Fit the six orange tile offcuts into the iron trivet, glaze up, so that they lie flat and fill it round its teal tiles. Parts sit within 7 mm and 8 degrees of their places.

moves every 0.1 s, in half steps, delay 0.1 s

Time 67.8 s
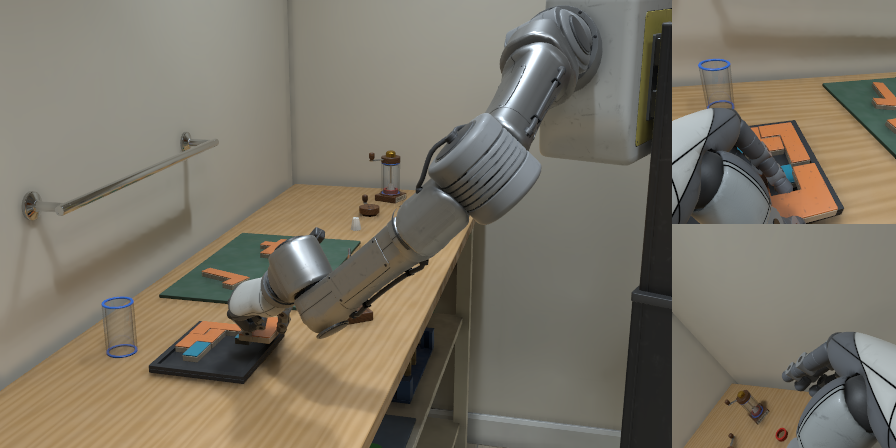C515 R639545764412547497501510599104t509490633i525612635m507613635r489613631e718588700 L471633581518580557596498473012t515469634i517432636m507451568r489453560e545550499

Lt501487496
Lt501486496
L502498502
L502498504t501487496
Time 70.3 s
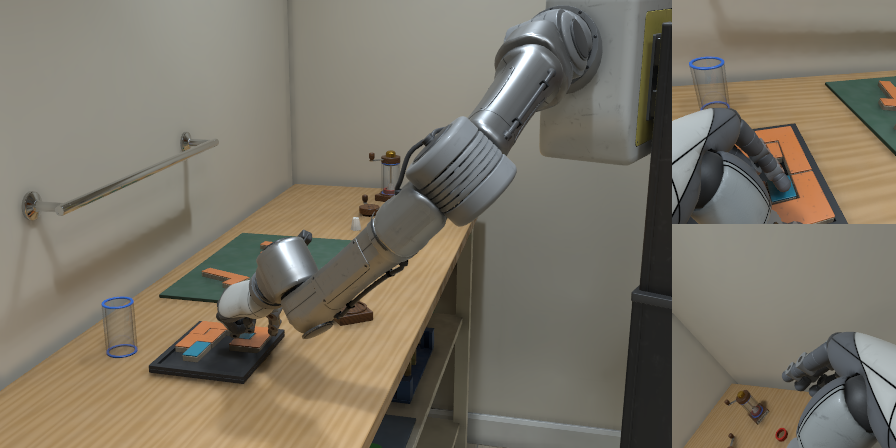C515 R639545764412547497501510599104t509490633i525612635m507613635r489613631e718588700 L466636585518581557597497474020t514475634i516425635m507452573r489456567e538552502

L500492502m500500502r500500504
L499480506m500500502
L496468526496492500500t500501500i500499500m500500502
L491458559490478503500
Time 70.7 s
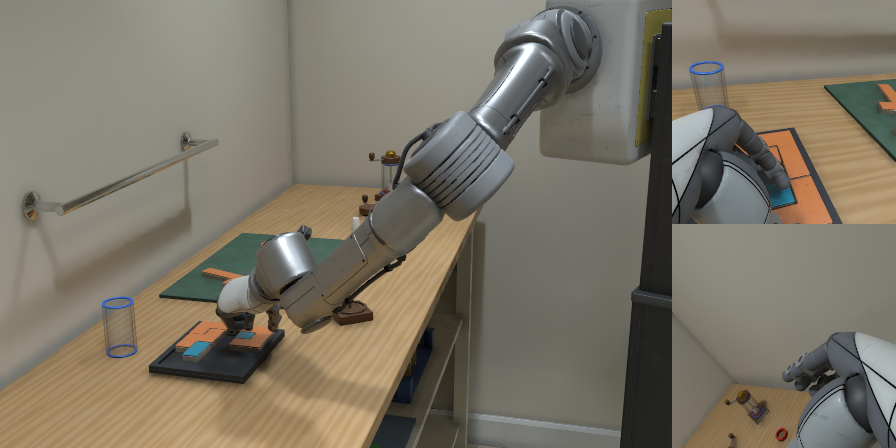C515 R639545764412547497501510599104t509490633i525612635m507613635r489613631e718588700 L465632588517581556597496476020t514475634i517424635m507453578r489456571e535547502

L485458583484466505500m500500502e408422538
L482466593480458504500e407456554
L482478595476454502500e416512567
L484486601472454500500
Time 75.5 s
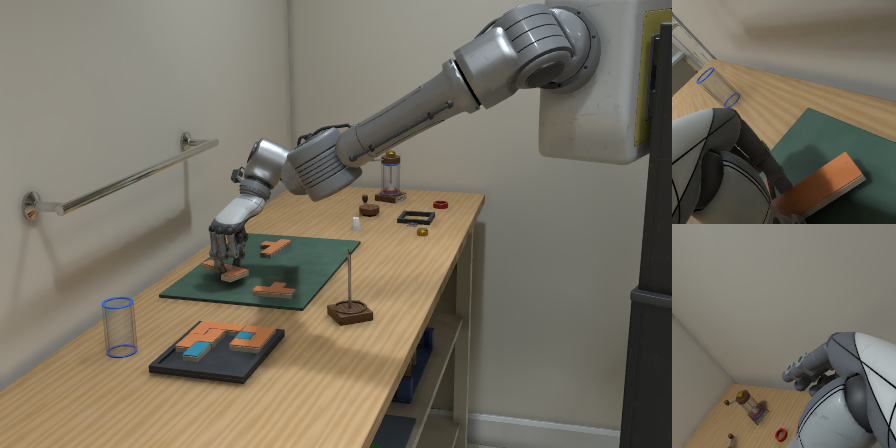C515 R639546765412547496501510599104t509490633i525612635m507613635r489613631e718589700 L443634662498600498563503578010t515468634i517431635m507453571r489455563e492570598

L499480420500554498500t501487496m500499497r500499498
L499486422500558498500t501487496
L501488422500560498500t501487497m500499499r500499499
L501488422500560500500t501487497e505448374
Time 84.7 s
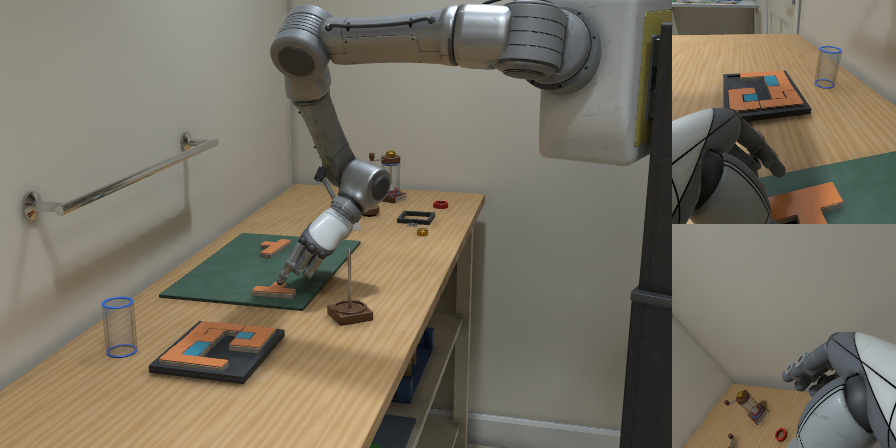C515 R639546765412547497501510599104t509490633i525612635m507613635r489613631e719588700 L475633647444581516524497597043t512490634i516409635m506453580r489457571e487522628

L499500494
hold
hold
L500498496
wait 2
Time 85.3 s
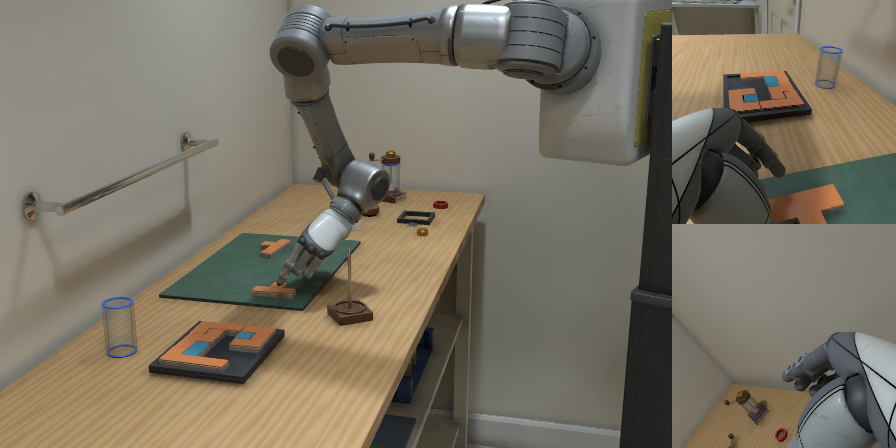C515 R639546765412547497501510599104t509490633i525612635m507613635r489613631e719588700 L475633646444581516524497597043t512490634i516409635m506453580r489457571e487522628

L492502499
L484504503
L476510502
L474518504
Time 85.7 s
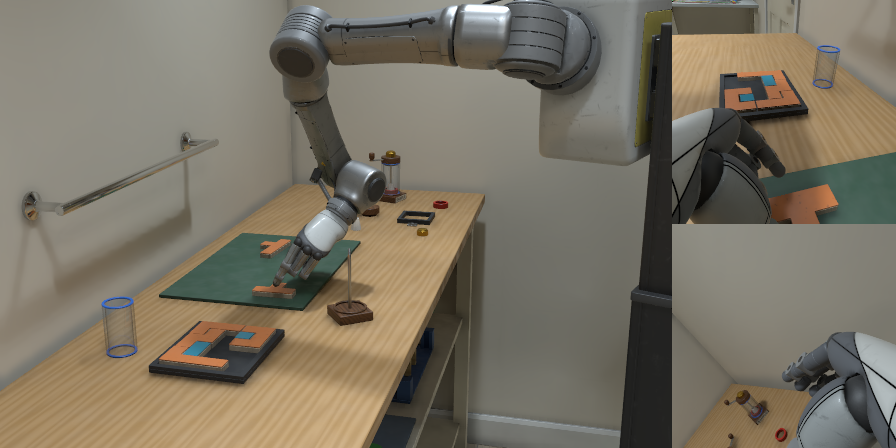C515 R639546765412547497501510599104t509490633i525612635m507613635r489613631e719588700 L473633647444581516524497597043t512490634i516409635m506453580r489457571e487523627

L482524500
L492524499t500498500i500502500
L498518498t501495500i500505500
L500512498t501496500i500505500
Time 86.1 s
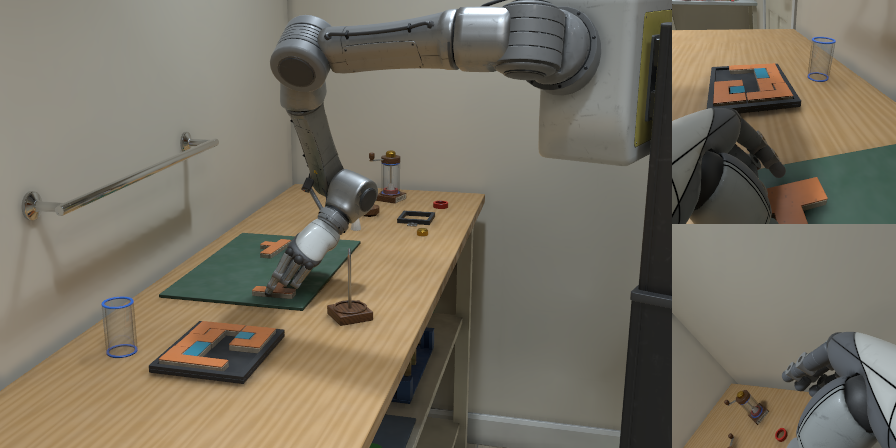C515 R639546765412547497501510599104t509490633i525612635m507613635r489613631e719588700 L469639648444581516524497597040t512488634i516411635m506453580r489457571e487527627

Li500505500
Lt500498500i500505500
Li500505500
Li500505500
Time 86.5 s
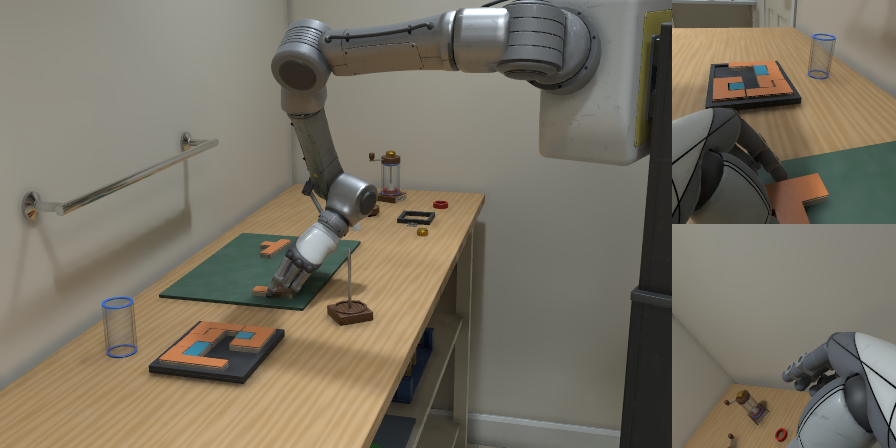C515 R639546765412547497501510599104t509490633i525612635m507613635r489613631e719588700 L469640648444581516524497597034t513485634i516416635m506453580r489457571e487528628

Lt500500499i500502500
Lt500495499i501506499m500500498r500500498
Lt500489499i501511498m500500496r500500497
Lt500488499i501511498r500500497
Lt501486499i501513498m500500497r500500497
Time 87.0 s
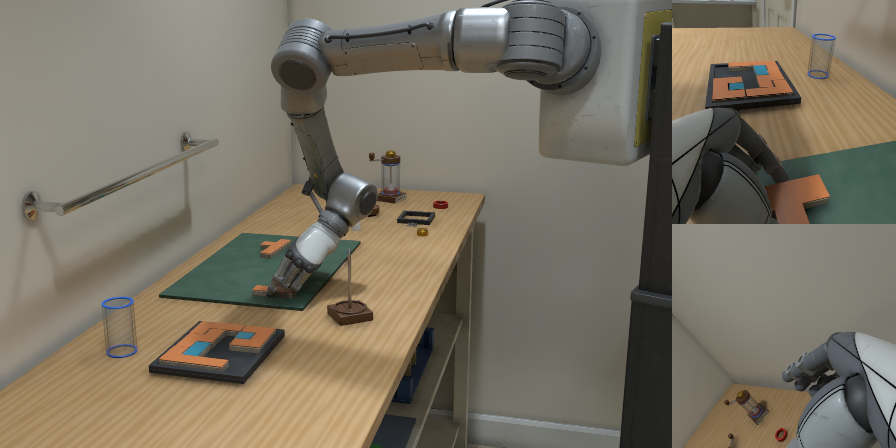C515 R639546765412547497501510599104t509490633i525612635m507613635r489613631e719588700 L469640648444581516524497597033t513485634i517419635m507453577r489457569e487528627

L500494496t501486498m500500497r500500497
L500482496t501486498m500500497r500500497
L501472492502498500500t501486498m500500497r500499497
L495464469502486500500t500487499m500500497r500499497
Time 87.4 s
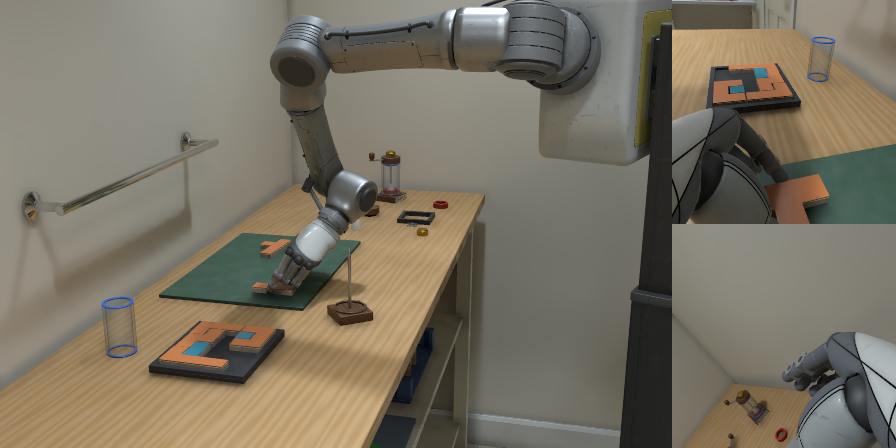C515 R639546765412547496501510599104t509490633i525612635m507613635r489613631e719588700 L469637647444581516524497597032t513484634i516419635m507453573r489456565e486525626

L489458443500472500500t500487499m500500497r500499497
L484464424500460500500t500487499m500500497
L483476416500450500500t501486498m500499497r500499498
L481484412500446500500t501486498
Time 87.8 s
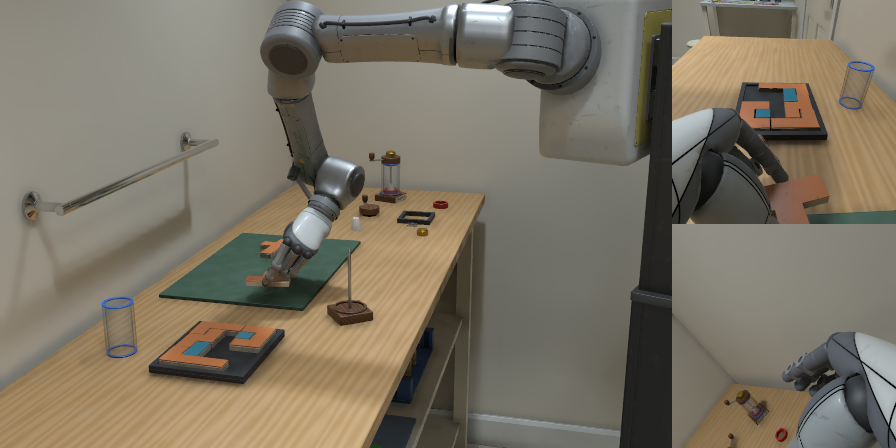C515 R639546764412547496501510599104t509490633i525612635m507613635r489613631e719588700 L466630634441581503500496600032t513484634i516419635m507453569r489455562e483521618

L481488412498446500500t501486498m500499499r500498499
L479492412498448500500t500487498e489502441
L479496410500448500500t500487498e491504439
L479498410500446502500t500487498
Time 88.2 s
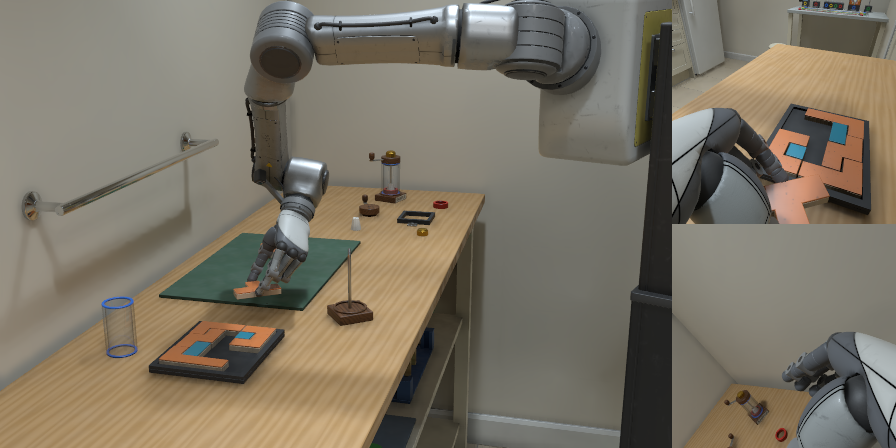C515 R639546764412547497501510599104t509490633i525612635m507613635r489613631e719588700 L462628614445581479460497592033t513484634i516419635m507452568r489453560e480520604

L479502410500446500500t501487498
L477504410500448500500t500487499
L477506410500448500500t500487499
L479510412500448500500t500487499
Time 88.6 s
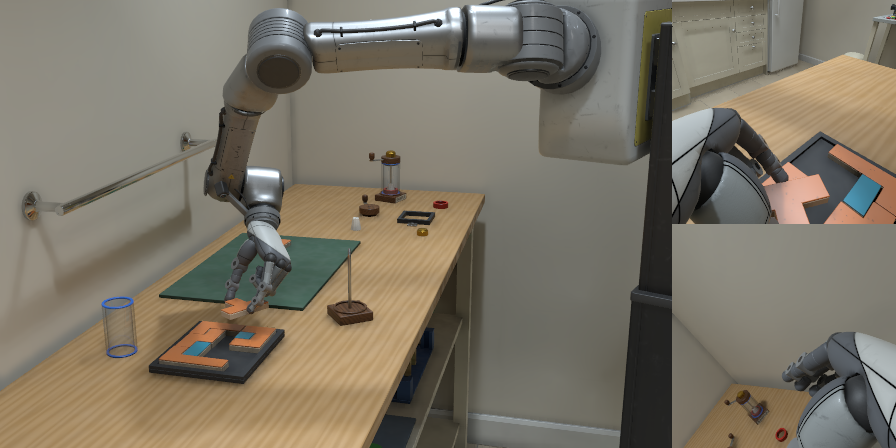C515 R639546764412547497501510599104t509490633i525612635m507613635r489613631e718588700 L457629591460581456423497564033t513484634i516419635m507452568r489453560e479524585

L479514414500450502500t501486498
L480516424500456502500t501486498
L485514439500464500500t501486498
L491512459502476500500t500487498
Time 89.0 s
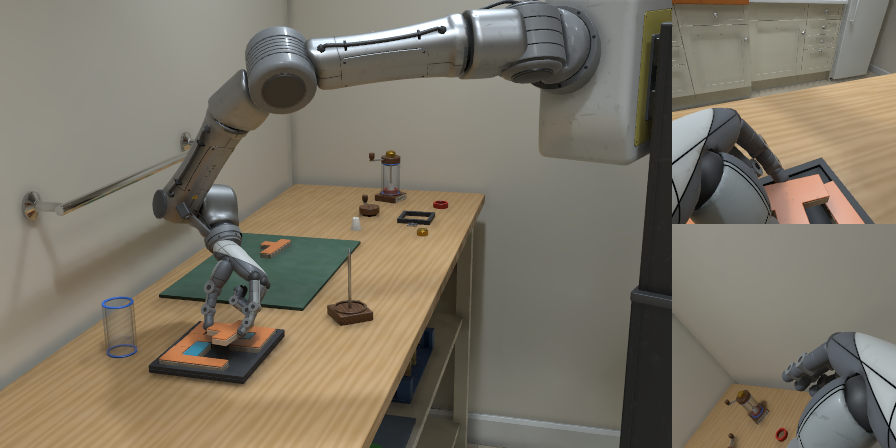C515 R639545764412547497501510599104t509490633i525612635m507613635r489613631e719588700 L454632575476580446407497537033t513484634i516419635m507452568r489453560e480529577

L496508476500486502500t500487498
L499502488500494502500t500487498
Lt500486498
Lt500486498
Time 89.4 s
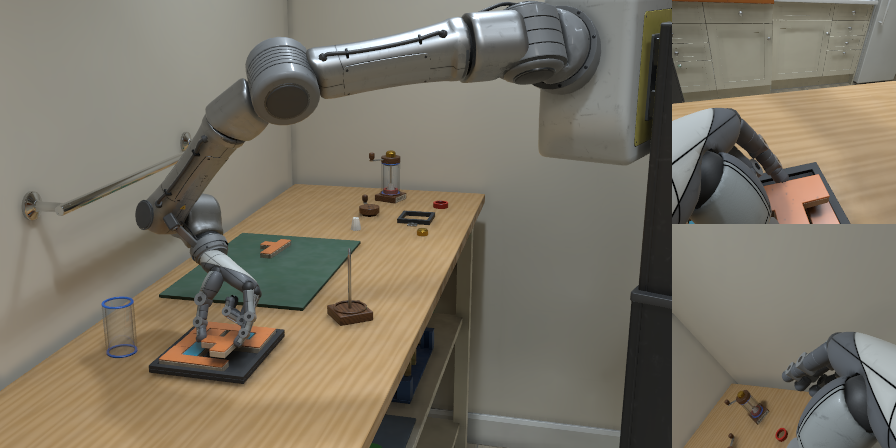C515 R639545764412547497501510599104t509490633i525612635m507613635r489613631e719588700 L453634571481581444404497528033t513484634i516419635m507452568r489453560e481532574

Lt500487499
Lt500487499
Lt500486498
L504498502t501486498
Lt501486498
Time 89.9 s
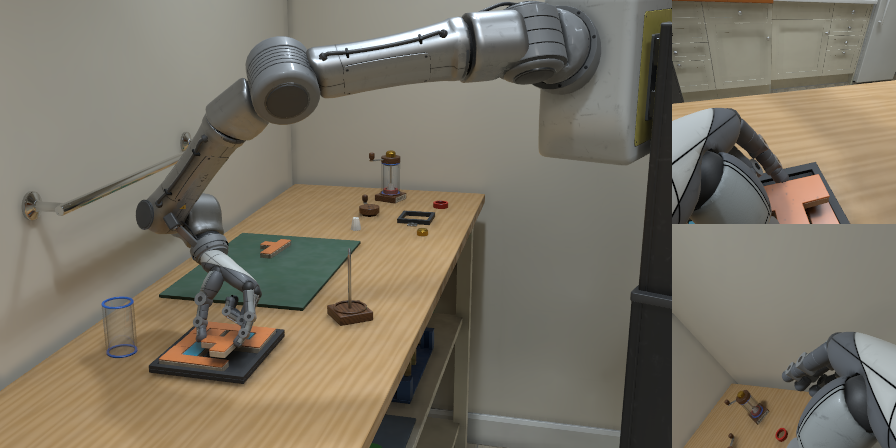C515 R639545764412547497501510599104t509490633i525612635m507613635r489613631e718588700 L453634571481581444404496528033t513484634i516419635m507452568r489453560e481532574

Lt500487498
Lt500487498
Lt500487498
Lt500486498
L506498499t500486499
L510498495t500487499
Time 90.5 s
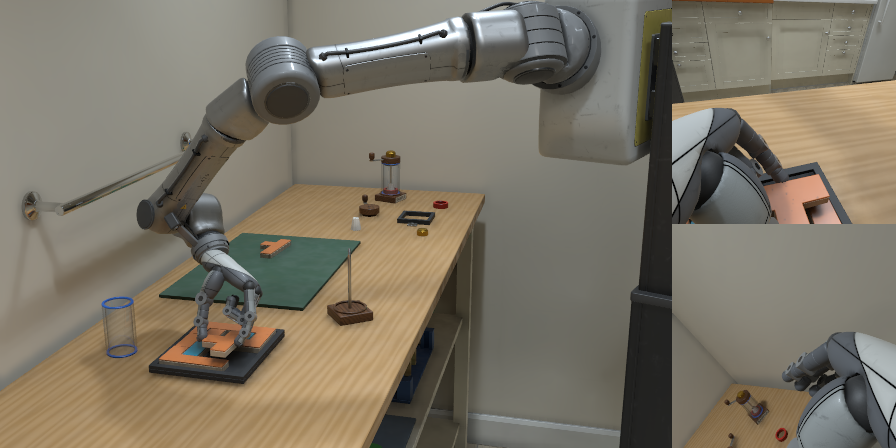C515 R639545764412547497501510599104t509490633i525612635m507613635r489613631e718588700 L453634571481581444404496528033t513484634i516419635m507452568r489453560e481532574

L517500487t500487498
L523502484502498502500t500486498
L523506484502498504500t500486498
L517512487t500487498
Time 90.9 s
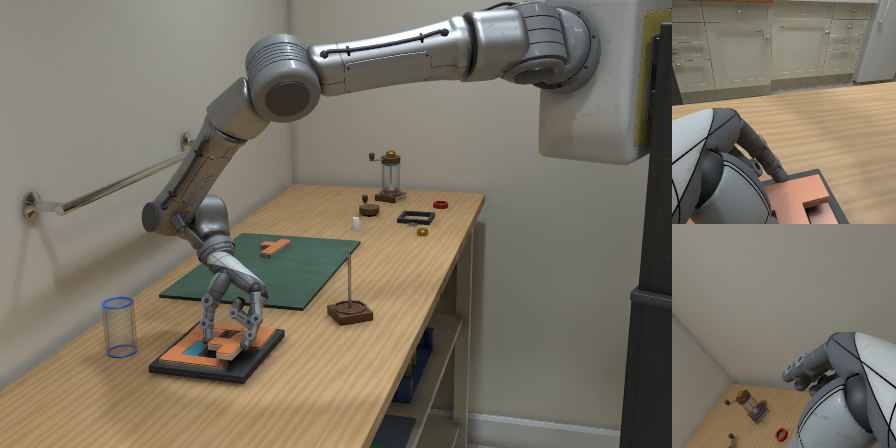C515 R639545764412547497501510599104t509490633i525612635m507613635r489613631e718588700 L457634569480581444404495528033t513484634i516419635m507452568r489453560e481530570

L511516493t500487498
L506512499502500500500t500487498
L502506500t500493499i500507499
L502504498t500500501i500500501
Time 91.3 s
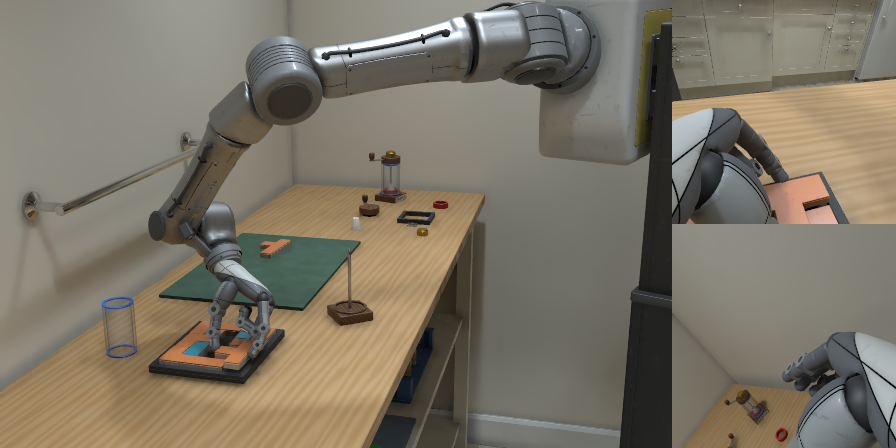C515 R639545764412547497501510599104t509490633i525612635m507613635r489613631e719588700 L459637567479581445404494528033t513484634i516419635m507452568r489453560e482532570

Lt500501500i500499500
L502496500
Li500499500
Lt500503500i500494500m500501505r500502504
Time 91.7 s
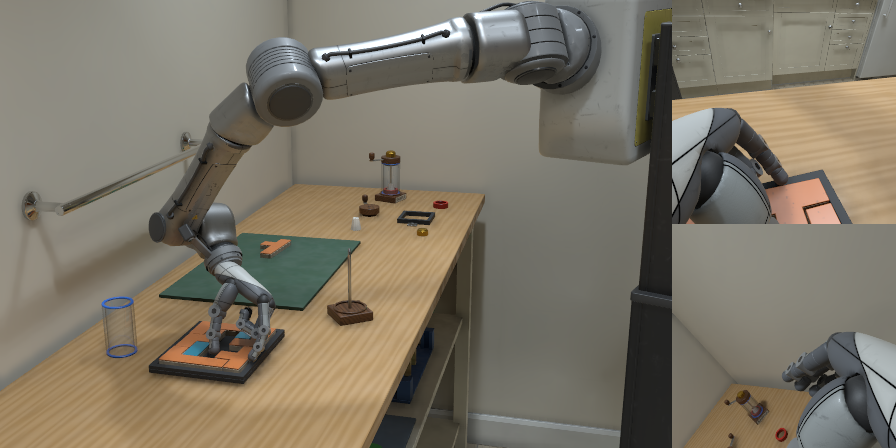C515 R639545764412547497501510599104t509490633i525612635m507613635r489613631e718588700 L459638567479581445404494528034t513486634i516418635m507452568r489453560e482532570

Lt499504500i500492500m500502508r500501505
Lt500503500m500502508r500501506
Lt500501500m500500506r500501506
L502492502m500499504
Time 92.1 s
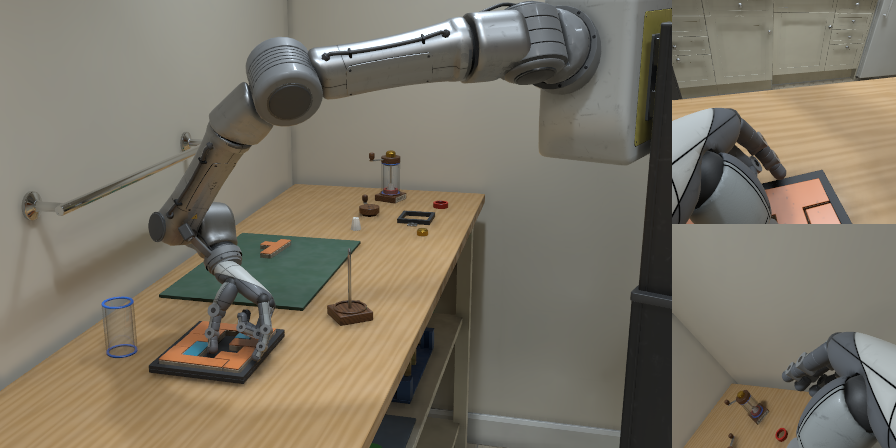C515 R639545764412547497501510599104t509490633i525612635m507613635r489613631e718588700 L459638567479581445404494528040t512489634i516411635m507454576r489455566e482532569

L501480508m500499503r500501503
L502472528500508500500t500501500i500498500r500501502
L503468554504520498500
L506470573506536497500e491466539
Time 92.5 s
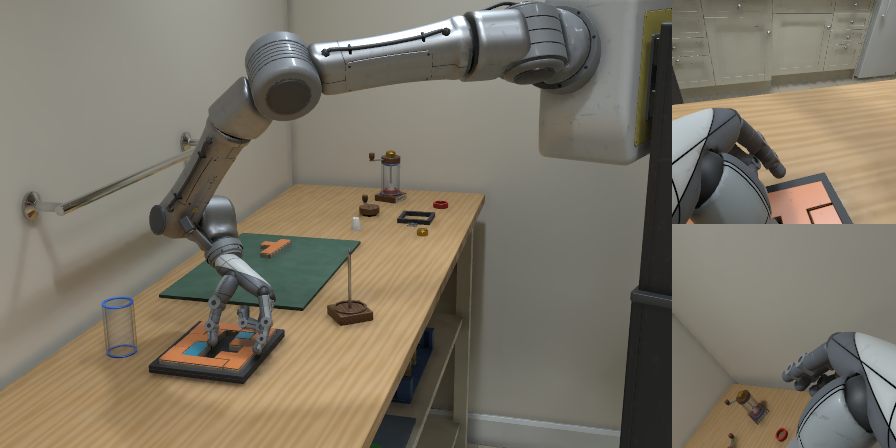C515 R639545764412547497501510599104t509490633i525612635m507613635r489613631e718588700 L458634570478581446405494530042t512489634i516410635m507453580r489456571e481529570

L505474579506550495500
L505480583507556493500
L503484583509558493500
L503486581507558491500
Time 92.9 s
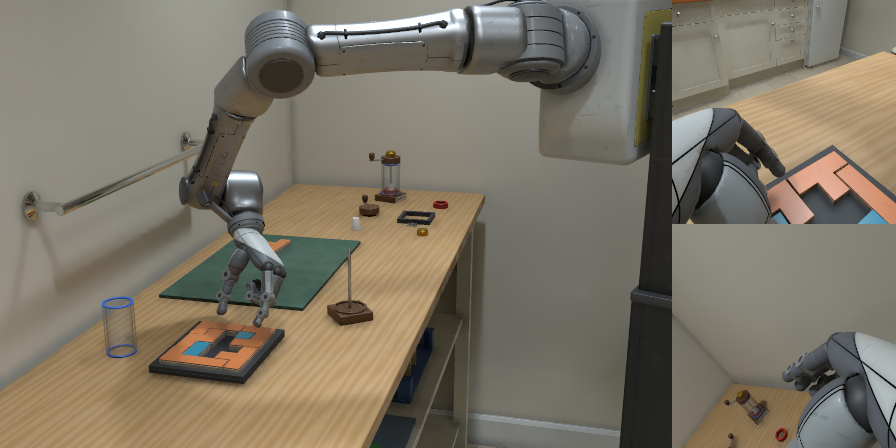C515 R639546764412547497502510599104t509490633i525612635m507613635r489613631e719588700 L459629591463585463424495565043t512490634i516409635m507453580r489457571e479521581

L503488581505558490500
L503492583505556490500
L501492584505556490500
L501494582503558488500
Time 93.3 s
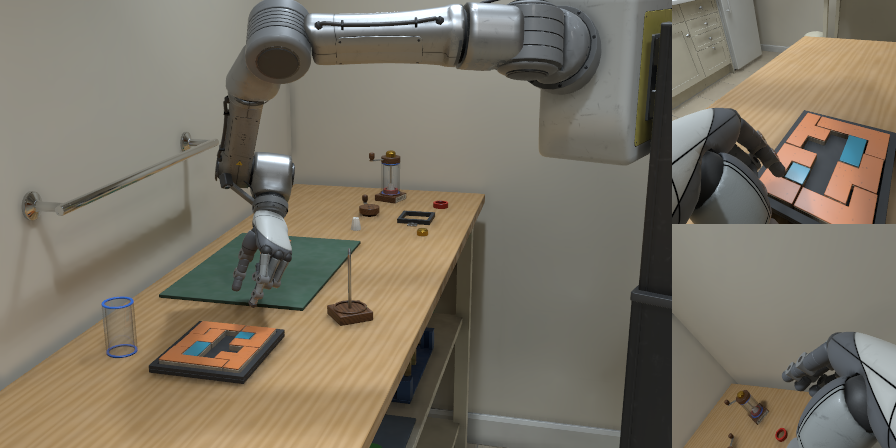C515 R639546764412547497502510599104t509490633i525612635m507613635r489613631e719588700 L459627607458589482454496589043t512490634i516409635m507453580r489457571e479518590

L501494582503558488500e504484550
L499494582501558490500e506482553
L499496582499558490500
L499496582499558490500
